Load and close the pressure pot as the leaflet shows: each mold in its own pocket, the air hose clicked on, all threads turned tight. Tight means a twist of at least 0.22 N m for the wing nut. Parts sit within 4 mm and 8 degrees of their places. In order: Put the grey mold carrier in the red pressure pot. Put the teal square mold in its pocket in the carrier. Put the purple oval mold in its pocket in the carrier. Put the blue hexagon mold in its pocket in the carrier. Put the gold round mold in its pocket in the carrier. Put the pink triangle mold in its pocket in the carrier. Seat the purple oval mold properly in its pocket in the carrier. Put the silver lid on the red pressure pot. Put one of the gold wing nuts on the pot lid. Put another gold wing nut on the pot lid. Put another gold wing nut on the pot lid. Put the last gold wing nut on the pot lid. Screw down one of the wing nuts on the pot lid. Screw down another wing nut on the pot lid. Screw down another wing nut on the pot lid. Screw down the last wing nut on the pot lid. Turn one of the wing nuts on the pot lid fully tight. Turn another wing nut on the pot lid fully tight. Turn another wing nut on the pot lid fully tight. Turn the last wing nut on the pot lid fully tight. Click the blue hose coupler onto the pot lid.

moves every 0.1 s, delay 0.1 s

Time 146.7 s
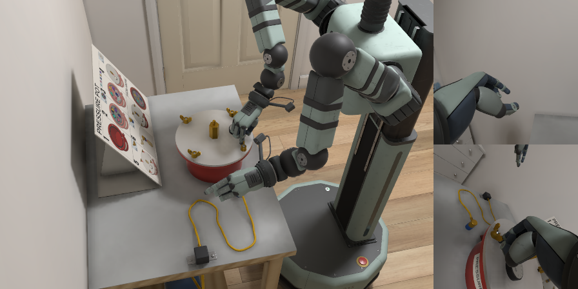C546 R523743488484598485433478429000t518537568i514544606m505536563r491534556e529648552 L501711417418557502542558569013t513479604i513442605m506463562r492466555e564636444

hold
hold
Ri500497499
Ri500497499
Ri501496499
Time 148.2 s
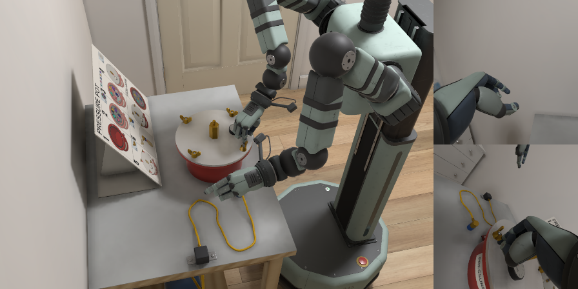C546 R524743487484598485433478429000t518537568i515539604m505536563r491534556e530647551 L501711418418557502542558569013t513479604i513442605m506463562r492466555e564636444

Ri500497499
Ri501496498
Ri500497499
R502491501500499500500
R500479503500498500500
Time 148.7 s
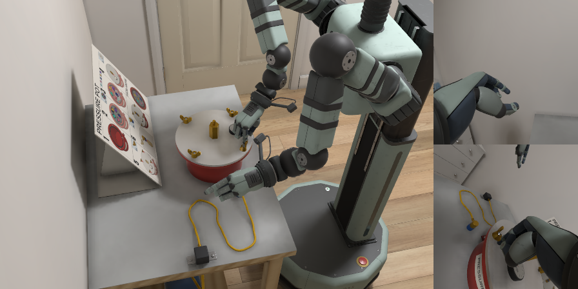C546 R524743487484598485433478429000t518537568i515538604m505536563r491534556e530647551 L501711417418557502542558569013t513479604i513442605m506463562r492466555e564636444

R495464510500491500500i500499499
R492454519500482499500i500501500
R488456529499475499500
R486467536499470499500e504517595
R485485540500468500500e505530580
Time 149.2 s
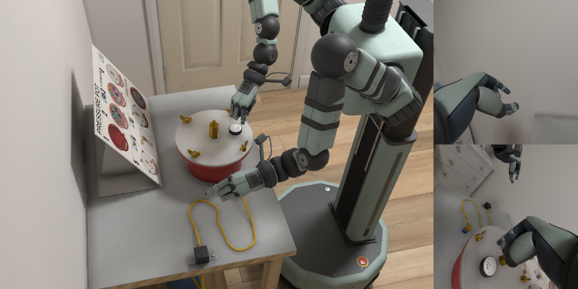C546 R521726494488598483450479416000t517537568i515537604m505536563r491534556e532641579 L502711417418557503542558569013t513479604i513442605m506463562r492466555e564636444

R485500541499467501500e507531561
R487517537499469500500e502531538
R489529531500472500500
R493533521501480500500
R497527511500489501500
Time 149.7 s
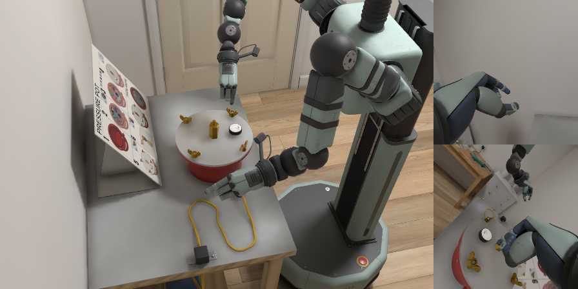C546 R513728513500598479500479402000t517537568i515537604m505536563r491534556e533655607 L501711418418557502542558569013t513479604i513442605m506463562r492466555e564636444

R500516504500495501500
hold
hold
hold
hold
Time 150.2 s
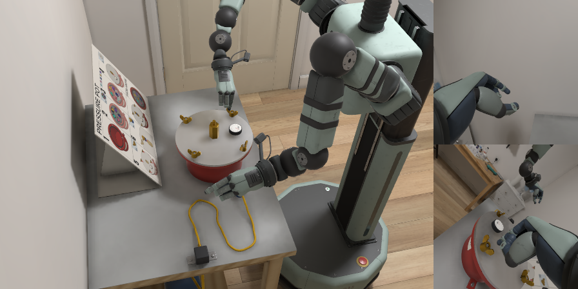C546 R512736516501598479511479403000t517537568i515537604m505536563r491534556e531659607 L501711418418557502542558569013t513479604i513442605m506463562r492466555e564636444

hold
hold
R501500499
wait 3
R500505501500500499500
R500512501
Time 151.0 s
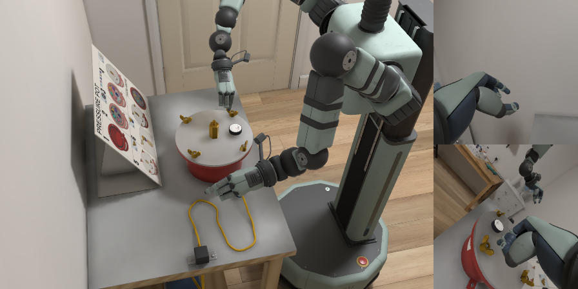C546 R512736516501598479511479403000t517537568i515537604m505536563r491534556e530659606 L501711418418557502542558569013t513479604i513442605m506463562r492466555e564636444

R500514501
R500513501501501500500
R498507504
R496502508500500500500
R498499514
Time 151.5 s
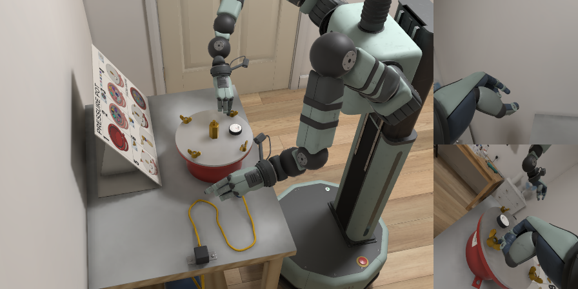C546 R511742517502598480510480403000t517537568i515537604m505536563r491534556e529662605 L501711418418557502542558569013t513479604i513442605m506463562r492466555e564636444

R502499518
R512500517i500502501
R520500511
R524500500
R521501489i499501500
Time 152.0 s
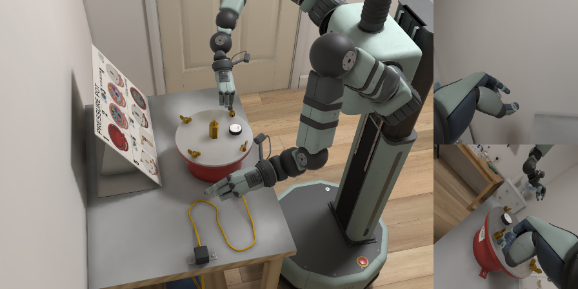C546 R513742523502598479510479403000t517537568i515540604m505536563r491534556e533662611 L501711418418557502542558569013t513479604i513442605m506463562r492466555e564636444

R512501480e490502487
R502500477
R490500480
R481499487i499503501
R478499499i499504501
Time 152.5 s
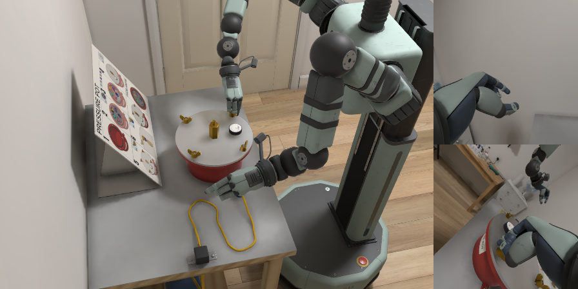C546 R517742516502598480510480403000t517537568i515537603m505536563r491534556e529662606 L501711418418557502542558569013t513479604i513442605m506463562r492466555e563636444

R480499510
R488500519i499505501
R497500523i499505501
R509500521i499505501
R518500516
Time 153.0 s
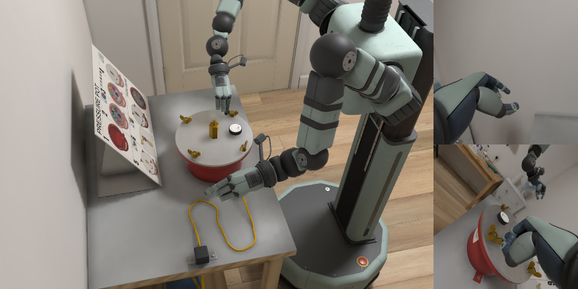C546 R510742520502598479510479403000t518537568i514542605m505536563r491534556e530662607 L501711417418557502542558569013t513479604i513442605m506463562r492466555e563636444

R523500505
R523501494i500501500
R517500484
R508499477i499503501
R495500478
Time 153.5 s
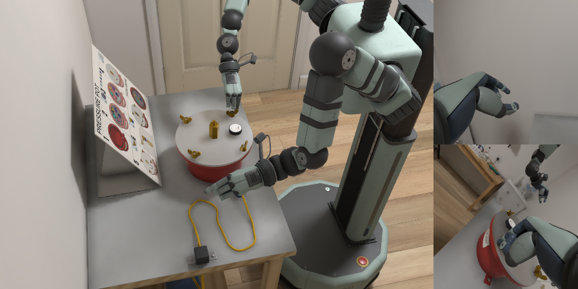C546 R518743521502598479510479403000t518537568i515539604m505536563r491534556e532662610 L501711418418557502542558569013t513479604i513442605m506463562r492466555e563636444

R485500483i499504501e489505484
R479500495i499504501
R479499506
R485499516
R494500522i500499499
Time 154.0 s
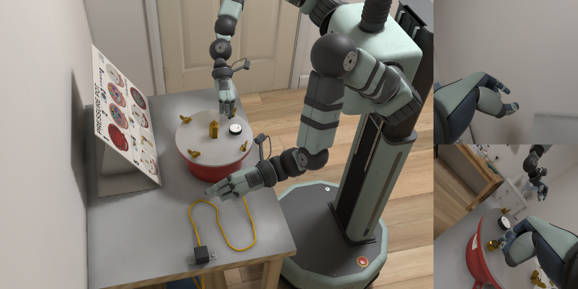C546 R511743515502598480510479403000t518537568i514543605m505536563r491534556e528663604 L501711417418557502542558569013t513479604i513442605m506463562r492466555e564636444

R506500522
R516500518i500497499
R522499508i500496499
R524499497
R521500486i501496499
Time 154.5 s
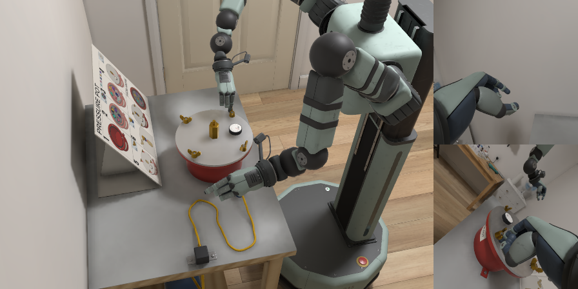C546 R513743523502598479510479403000t518537568i514545606m505536563r491534556e532662612 L501711418418557502542558569013t513479604i513442605m506463562r492466555e564636444

R513500479i500497500
R500501477i499502501
R488501480i500501500
R480500490
R478500501i499503501
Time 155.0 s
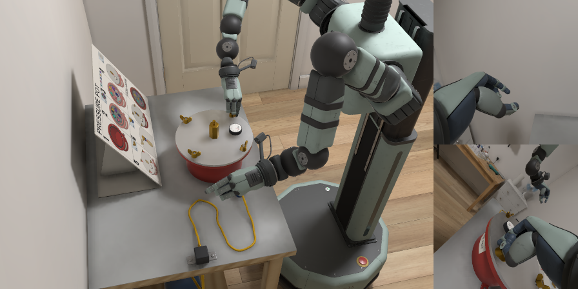C546 R517743515502598480510480403000t518537568i515537603m505536563r491534556e528662605 L502711418418557502542558569013t513479604i513442605m506463562r492466555e564636444

R482500513i499505502
R490500521i499504501
R502499523
R512499520i500497499e511503519
R521499511i501494499
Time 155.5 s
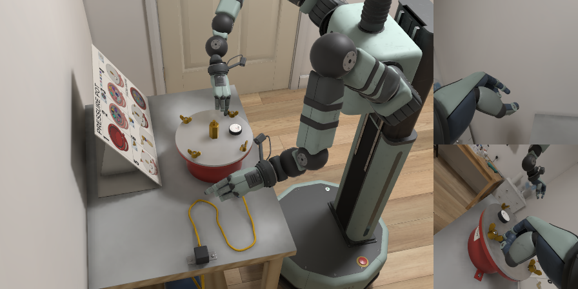C546 R509743521502598479510479403000t518537568i514546606m505536563r491534556e530662608 L501711417418557502542558569013t513479604i513442605m506463562r492466555e564636444

R525500501
R522500490i501494498
R516500482
R504500477i500499500
R492500478
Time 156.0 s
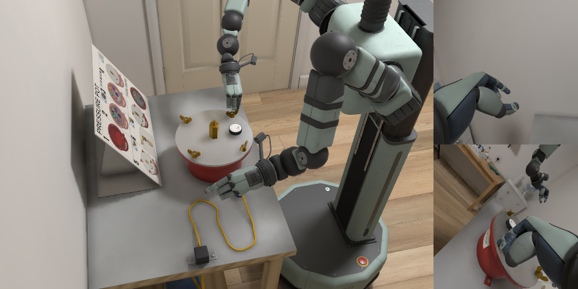C546 R518743520502598479510479403000t517537568i515537603m505536563r491534556e531662610 L501711418418557502542558569013t513479604i513442605m506463562r492466555e564636444

R482500486i500501500
R478500496i499503501
R480500509i499506502
R485500518i499506502
R495500521
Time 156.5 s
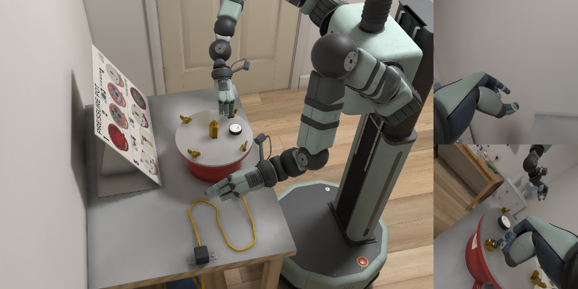C546 R511743515503598480510479403000t518537568i515539604m505536563r491534556e528663604 L502711417418557502542558569013t513479604i513442605m506463562r492466555e564636444

R505499519i499504501
R511499512i500501500
R512499506i500498499
R509500502i501496499
Ri501495499
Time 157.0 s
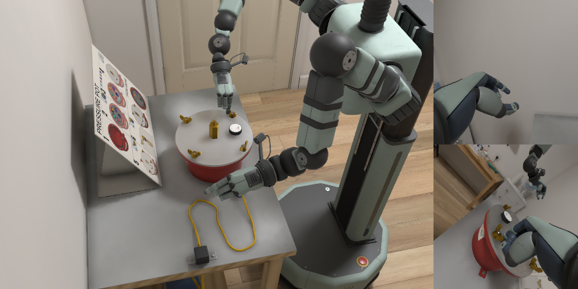C546 R511743523502598479510479403000t518537568i513547606m505536563r491534556e531662610 L501711418418557502542558569013t513479604i513442605m506463562r492466555e564636444

Ri501494498
Ri501493498
Ri501493498
R505500501i501492497
R505498501i501491497
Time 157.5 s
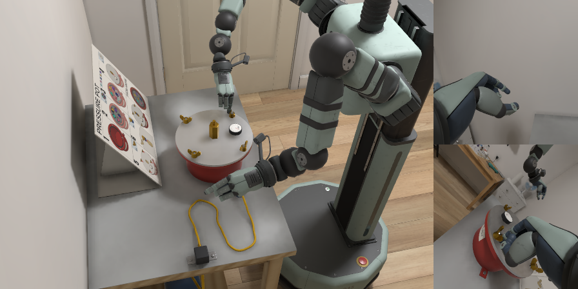C546 R512743522502598479510479403000t518537568i514545606m505536563r491534556e531662610 L501711418418557502542558569013t513479604i513442605m506463562r492466555e564636444

R502490500500500500500i502491497
R496482499500501500500i502489496
R481478495500505500500i502489496
R464481491500511500500e494498490
R452487488500515500500i499504502
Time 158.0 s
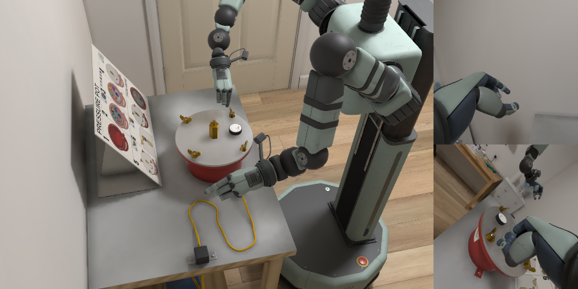C546 R509737522501598480507479402000t518537568i516534602m505536563r491534556e532659610 L502711418418557502542558569013t513479604i513442605m506463562r492466555e564636444

R449493487500517500500i499503501
R453495488500516501500
R462496490500513501500i500501500
R475502494500509501500i499504501
R487507497500505501500
